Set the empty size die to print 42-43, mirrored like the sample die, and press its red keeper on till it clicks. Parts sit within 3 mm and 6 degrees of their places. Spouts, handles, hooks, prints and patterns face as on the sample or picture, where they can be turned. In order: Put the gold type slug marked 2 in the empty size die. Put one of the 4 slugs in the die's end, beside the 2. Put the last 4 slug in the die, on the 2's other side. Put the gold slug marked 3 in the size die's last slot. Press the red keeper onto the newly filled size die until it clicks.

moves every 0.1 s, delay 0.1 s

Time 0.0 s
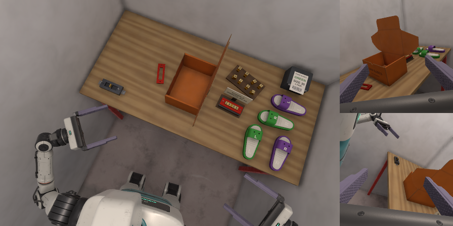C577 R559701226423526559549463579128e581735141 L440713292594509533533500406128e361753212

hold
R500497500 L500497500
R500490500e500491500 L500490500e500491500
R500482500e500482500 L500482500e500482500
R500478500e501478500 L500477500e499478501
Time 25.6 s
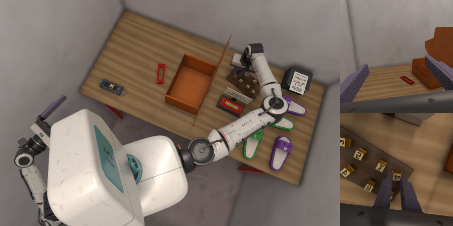C577 R592771370500600500406500533017e593682298 L404705307564500577576487437128e377744193

R501466502501503500500
R501456506503506500500
R501446510504510500500
R500441512505512500500
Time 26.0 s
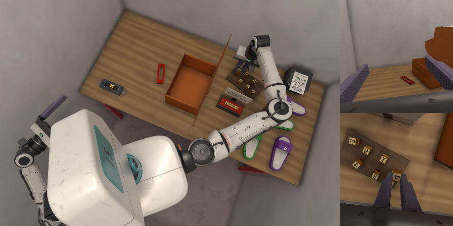C577 R592753372500600504408499540017e595680295 L404705307564500577576487437128e377744193

R498441514506514500500
R495441515506515500500
R492441516507515501500
R486443517508515501500
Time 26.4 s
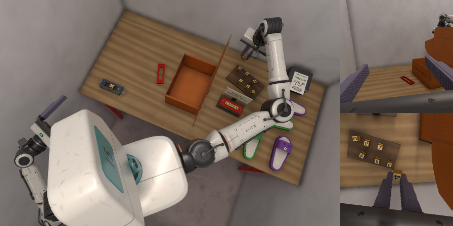C577 R591727378501599513419494558017e594677296 L404705307564500577576487437128e377744193

R480445518509516501500e491486513
R471449518510516502500e491485513
R463454517510515503500e490486513
R456463514509514503500
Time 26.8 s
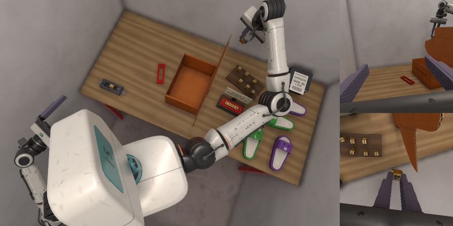C577 R581703386504596526436482574017e591672301 L404705307564500577576487437128e377744193

R449471511508514502500
R444480508506513502500
R441487505505511502500
R440495501504509501500
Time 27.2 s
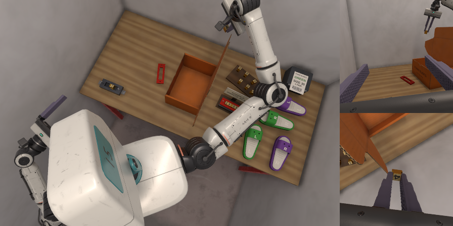C577 R558691390507593536452472583017e585667308 L404705307564500577576487437128e377744193

R441501498503509501500
R441505496502508501500e477491519
R441508495502507500500e474490519
R441510493502507500500
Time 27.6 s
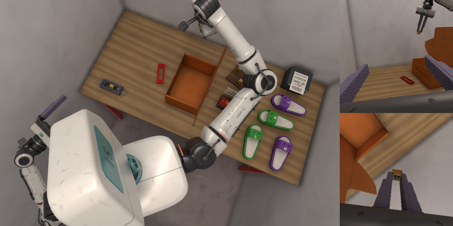C577 R531692389512591539463468587017e575663317 L404705307564500577576487437128e377743193

R442513492502507500500
R443516491503507500500
R444518490503507500500
R445520489503507501500e461490514
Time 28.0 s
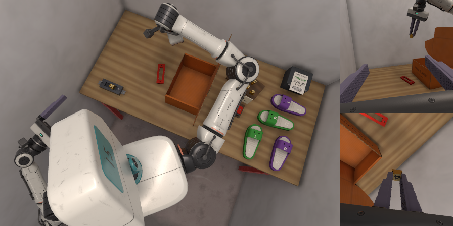C577 R505699385517590541473465589017e561661326 L404705307564500577576487437128e377744193

R446522488503507501500e459490512
R447524487503507501500
R448528486501507502500
R450530484500508504500
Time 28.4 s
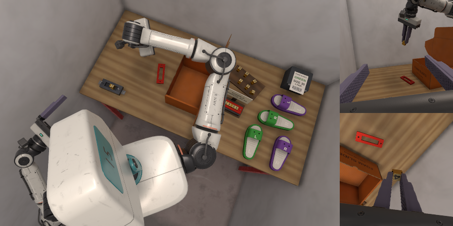C577 R482709380522588542483461590017e542659332 L404705307564500577576487437128e377743193

R451532482499508505500
R453535480498509506500
R455537479496510507500
R456539478493510509500
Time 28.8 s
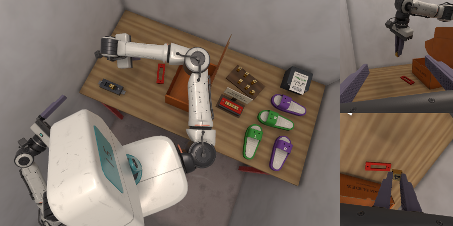C577 R460724371521591537499463593017e523665335 L404705307564500577576487437128e377744193

R457541477492511510500
R460543476490511510500
R461543475489512510500
R462544475488512511500
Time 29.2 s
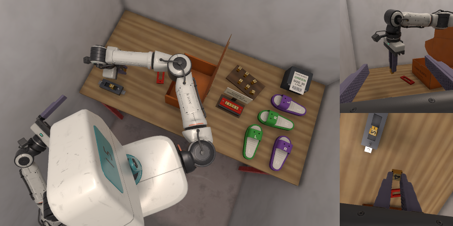C577 R442743361513597520519477595017e509675335 L404705307564500577576487437128e377744193

R465544476488512510500
R474540481490509508500
R482534486493506506500
R491526493496503503500
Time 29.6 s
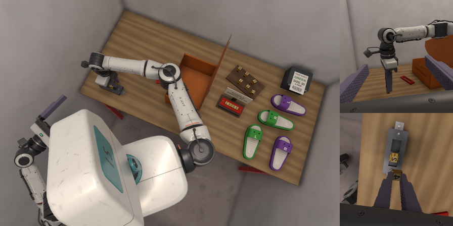C577 R428761352502600503536497593017e500688332 L404705307564500577576486437128e377744193

R498520498
R501511501
hold
hold
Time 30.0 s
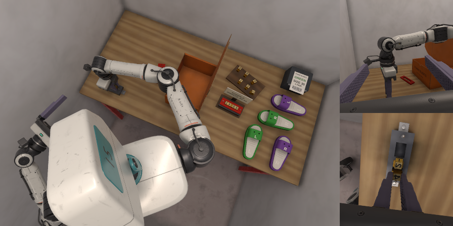C577 R427769350500600500538500592017e499693331 L404705307564500577576487437128e377744193

hold
R500500500
R498501500
R497503501500501500500
R497504501
R499504500
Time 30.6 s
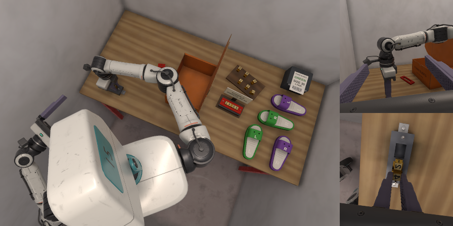C577 R426769351500600500539500592017e498694330 L404705307564500577576487437128e377744193

R500504500
R500505500
R500505500
R500505500
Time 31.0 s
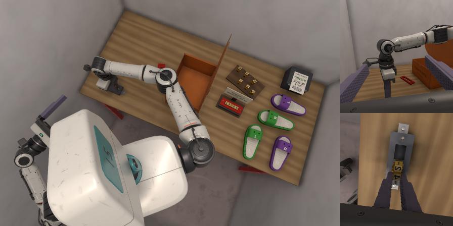C577 R426771351500600500539500592017e497695330 L404705307564500577576487437128e377744193

R500505500
R500505500
hold
hold
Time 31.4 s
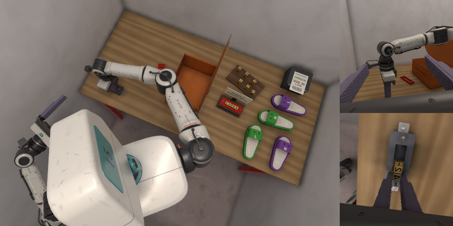C577 R426774351500600500539500592017e497696329 L404705307564500577576487437128e377744193

R500501500500500500510
R500501500500500500507
hold
hold
R500498500
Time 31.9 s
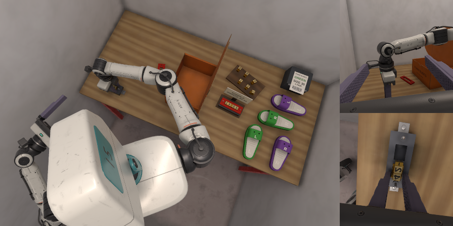C577 R426774351501600500539499592024e497696329 L404705307564500577576487437128e377744193

R500491500
R501481500
R505469496503501499500
R510458491506502498500
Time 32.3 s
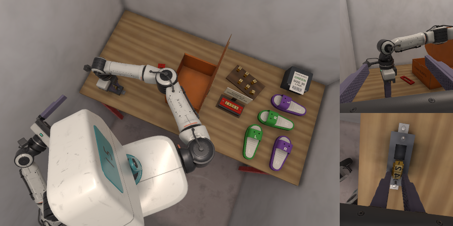C577 R426770351500600501539499592024e498694330 L404705307564500577576487437128e377744193

R516448487509503498500
R522442483511504498507
R526440481511505499500
R528441480510505500514
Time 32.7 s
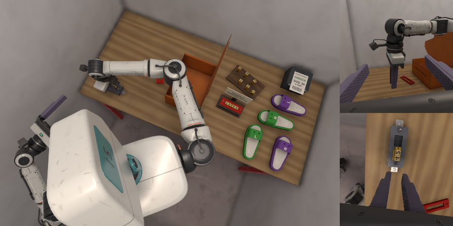C577 R433748345503599514543486589024e506682334 L404705307564500577576487437128e377744193

R530442480509506502500e523462501
R532443479507507503500e527458498
R535446479504507506500e535470498
R538448479501507509500
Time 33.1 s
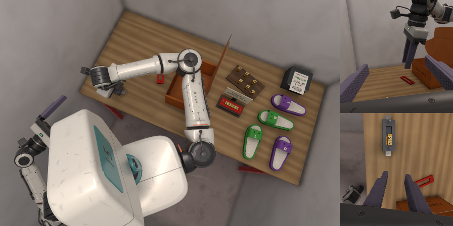C577 R446722336501596528551475582038e518665335 L404705307564500577576486436128e377744193

R542452479496508512500
R545456478493510515500
R549463477489512518500
R552469476485513519500
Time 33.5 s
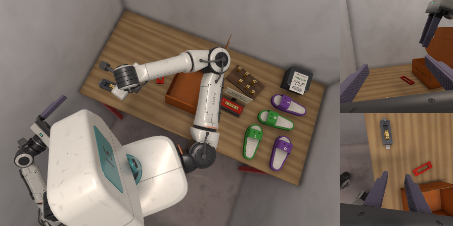C577 R464701327486595527565488576038e541659333 L404705307564500577576487436128e377744193

R555476475482515519500
R555483475481517519500
R553491475481519516500
R552497475481520513500e562526431
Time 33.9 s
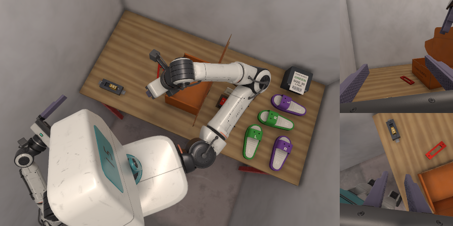C577 R487690317462592511578526557038e577668317 L404705307564500577576486436128e377744193

R550502477481522510500e552521421
R549507479481523507500e539510410
R548509481481523505500e526502407
R551513485480526502500e512496410
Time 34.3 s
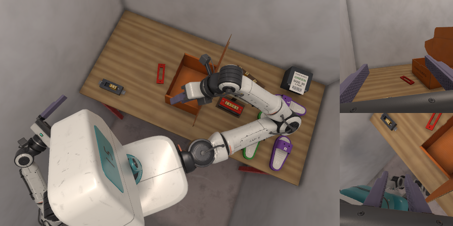C577 R509691307448586501584550519038e600676281 L404705307564500577576487436128e377744193

R555518489478530499500e502498420
R556521495477532497500
R554521503478533494500
R552522511480533491500
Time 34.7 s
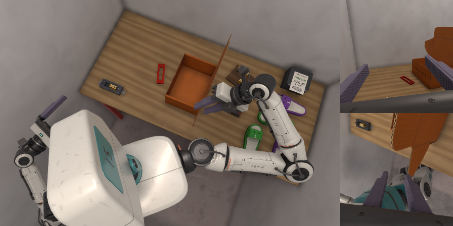C577 R533698302446584497580549465038e602675246 L404705307564500577576487437128e377744193

R550523518481533489500e496480494
R549524524482534487500e499481508
R548524528483534486500
R547525532485534485500
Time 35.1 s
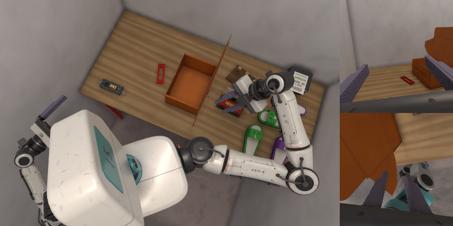C577 R555708308457590495554522419038e600667241 L404705307564500577576487437128e377744193

R546526535486534484500
R546528538487534483500e503493537
R545529540489535483500
R545532542490535483500
